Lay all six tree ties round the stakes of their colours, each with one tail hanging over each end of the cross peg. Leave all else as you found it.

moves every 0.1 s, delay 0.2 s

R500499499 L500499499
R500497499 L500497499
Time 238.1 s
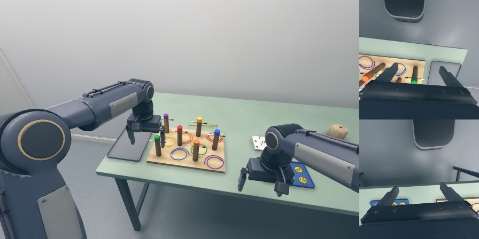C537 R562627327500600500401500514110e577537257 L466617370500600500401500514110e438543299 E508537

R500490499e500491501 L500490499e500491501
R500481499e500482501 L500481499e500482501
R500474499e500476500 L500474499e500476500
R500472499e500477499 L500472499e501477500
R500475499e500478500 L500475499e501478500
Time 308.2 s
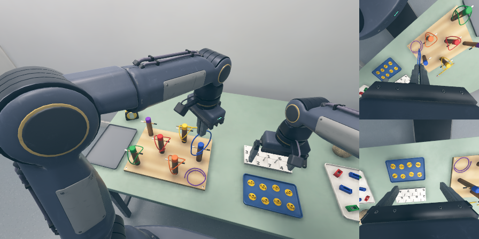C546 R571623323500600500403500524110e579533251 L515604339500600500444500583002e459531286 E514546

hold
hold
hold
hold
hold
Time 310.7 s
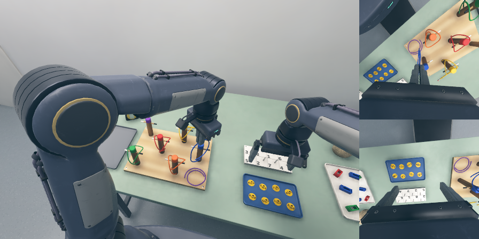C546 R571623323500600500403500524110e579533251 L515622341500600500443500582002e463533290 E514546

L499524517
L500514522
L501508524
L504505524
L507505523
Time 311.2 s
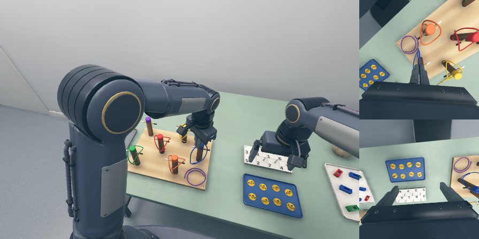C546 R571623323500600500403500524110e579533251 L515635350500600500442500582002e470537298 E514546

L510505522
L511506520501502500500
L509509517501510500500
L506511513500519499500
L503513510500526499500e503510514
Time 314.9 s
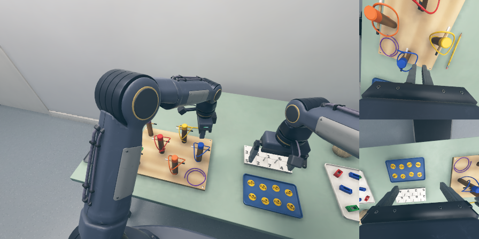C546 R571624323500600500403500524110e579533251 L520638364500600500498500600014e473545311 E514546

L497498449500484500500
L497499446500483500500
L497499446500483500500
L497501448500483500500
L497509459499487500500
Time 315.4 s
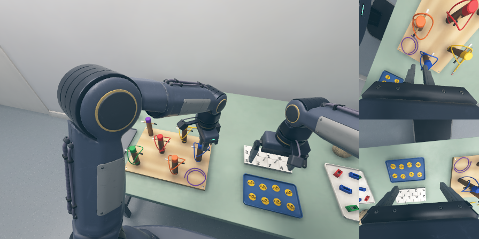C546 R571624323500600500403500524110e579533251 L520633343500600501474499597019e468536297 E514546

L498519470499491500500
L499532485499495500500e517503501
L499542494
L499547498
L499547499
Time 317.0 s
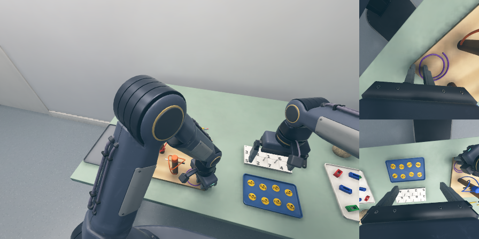C546 R571624323500600500403500524110e579533251 L519669325500600500454500589019e485543301 E514546

L499499499500500500481
hold
hold
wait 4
L499497500
L499492500
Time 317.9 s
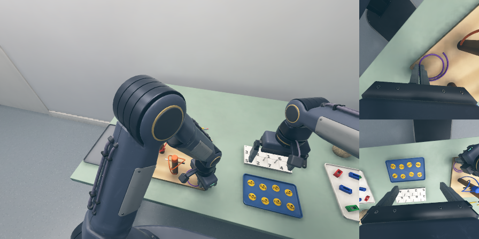C546 R571624323500600500403500524110e579533251 L519669325500600500455500589003e485543301 E514546

L499482499
L499471500
L496463505
L492459511
L489455515
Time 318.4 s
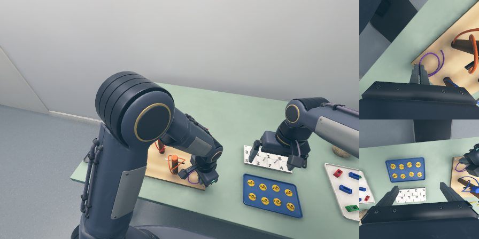C546 R571624323500600500403500524110e579533251 L518660325500600500454500589003e481540298 E514546

L489452516
L492448511
L496445504
L499444500
L500445499
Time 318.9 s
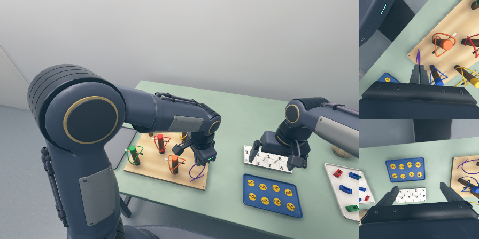C546 R571624323500600500403500524110e579533251 L514636332500600500454500589003e465533292 E514546

L499448500
L497452502
L489463507500499500500
L480475514500498500500
L469488523500498500500
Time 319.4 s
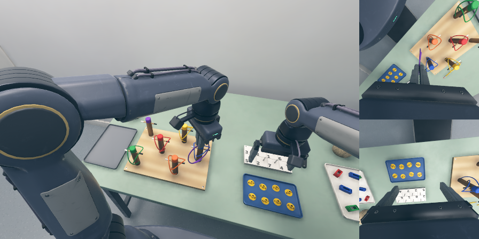C546 R571624323500600500403500524110e579533251 L513609333500600500454500589003e454531285 E514546

L462496529500498500500e491501501
L457500533500497500500
L456500532501497501500
L456500533501497501500
L455499533
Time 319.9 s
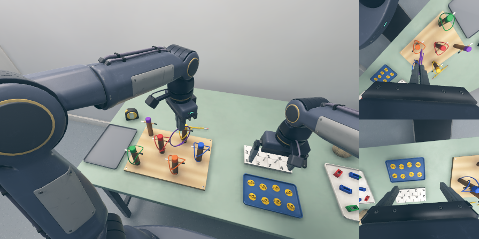C546 R571623323500600500403500524110e579533251 L496604346501600500451501587003e449531285 E514546

L455500533500498500500
L457500533501497500500
L456500534501497500500
L458499532500497500500
L463499527
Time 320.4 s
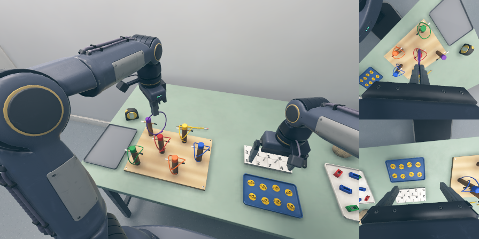C546 R571623323500600500403500524110e579533251 L473604364500600500447500585003e446533290 E514546

L469499523501498501500
L480500514501499501500
L490500507
hold
L499499500
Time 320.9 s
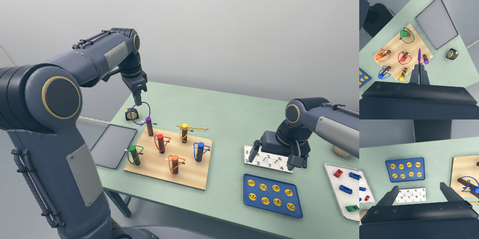C546 R571623323500600500403500524110e579533251 L457604376500600500444500583003e446536298 E514546

hold
hold
hold
hold
hold
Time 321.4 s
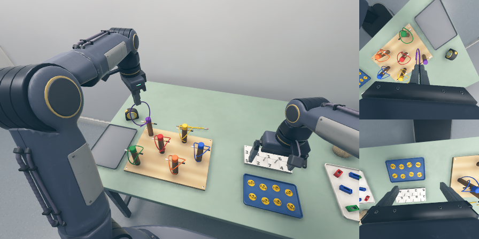C546 R571623323500600500403500524110e579533251 L457604376500600500444500583003e446536299 E514546

hold
hold
hold
hold
hold
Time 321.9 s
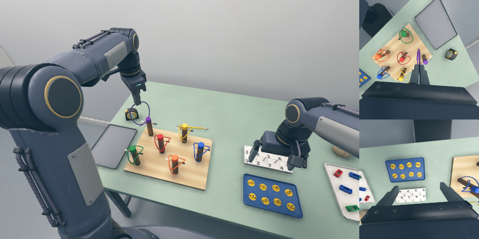C546 R571623323500600500403500524110e579533251 L457604376500600500444500583003e446536299 E514546

hold
hold
hold
hold
hold
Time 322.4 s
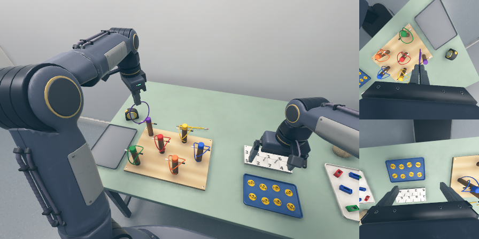C546 R571623323500600500403500524110e579533251 L457604376500600500444500583003e446536299 E514546

hold
hold
hold
hold
hold
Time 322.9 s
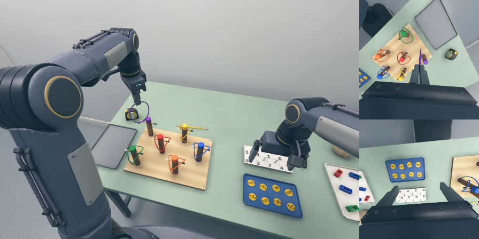C546 R571623323500600500403500524110e579533251 L457604376500600500444500583003e446536299 E514546

hold
hold
hold
hold
L500502499
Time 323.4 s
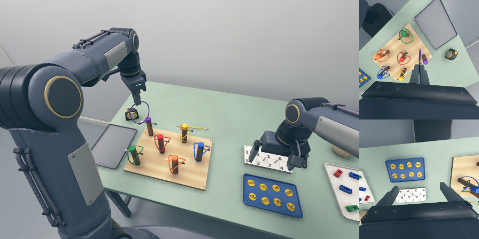C546 R571623323500600500403500524110e579533251 L457604376500600500444500583003e446536299 E514546

L500507499
L500519500
L500531502500501500500
L499540503500502500500
L499544504
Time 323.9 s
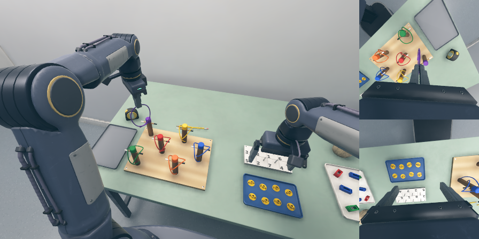C546 R571623323500600500403500524110e579533251 L457610377500600500444500583003e446536300 E514546

L500543505500501499500e509509518
L500539508
L500529515501501500500
L499519521
L502510525
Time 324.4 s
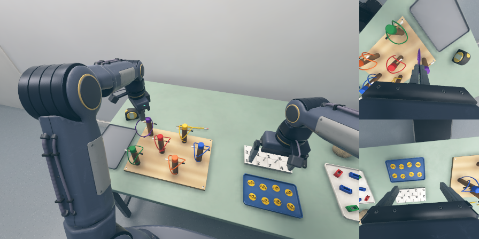C546 R571623323500600500403500524110e579533251 L457632380500600500446501584003e449540308 E514546

L505506526500500500500
L508505525
L510505523500501500500
L511507521501504500500
L511510519501509500500
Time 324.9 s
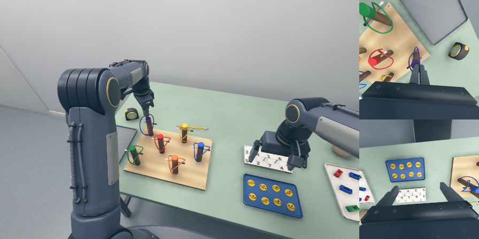C546 R571623323500600500403500524110e579533251 L459637393500600500447500585003e453549319 E514546

L507513514500519500500
L501515510500527500500
L498517506501529500500
L498516502501524500500
L499513499500517500500
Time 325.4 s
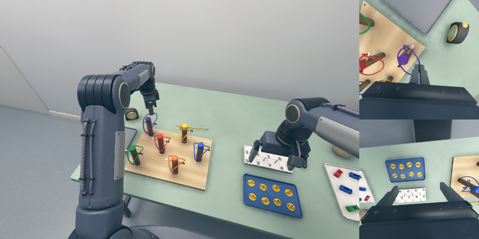C546 R571623322500600500403500524110e579533251 L462643402500600500475500597003e455557328 E514546

L499508499500510500500
hold
hold
hold
L499499499500500500511
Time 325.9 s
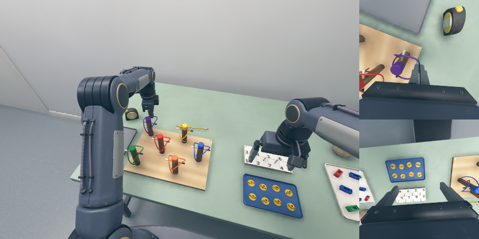C546 R571623322500600500403500524110e579533251 L462648402500600500497500600003e453560330 E514546

hold
hold
hold
hold
hold
hold
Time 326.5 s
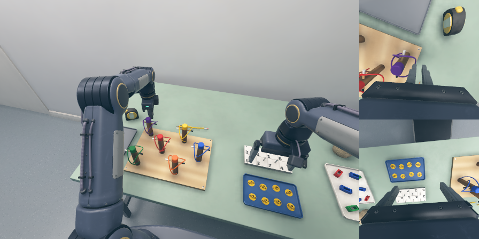C546 R571623322500600500403500524110e579533251 L461648402500600500497500600014e453560330 E514546

hold
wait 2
L500496499
L500492499
L500480499
L500468497500500500540
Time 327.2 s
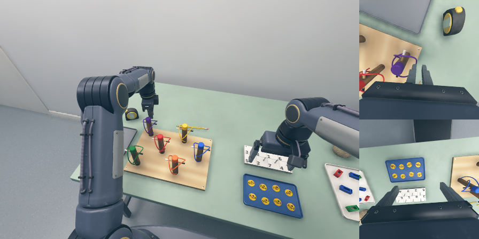C546 R571623322500600500403500524110e579533251 L461648402500600500497500600014e453560330 E514546

L502458490501500500540
L505458479500500500540
L507461467500500500540
L508468458500500500540
L509470454500500500540e494470460
